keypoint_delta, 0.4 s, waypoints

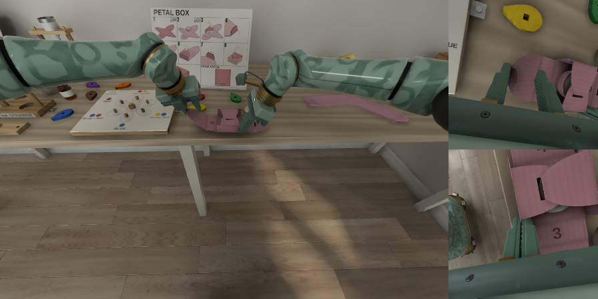R 58 349 406, -45 89 5, 0 -5 100, 1. L -106 310 454, 18 88 44, 98 -21 1, 35. Base. Head -1 48. Camera 379, 0 75 67, 100 0 0

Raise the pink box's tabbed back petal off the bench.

R500508500498499505498499496 L552527502463520488470502488 B500500500 E501499
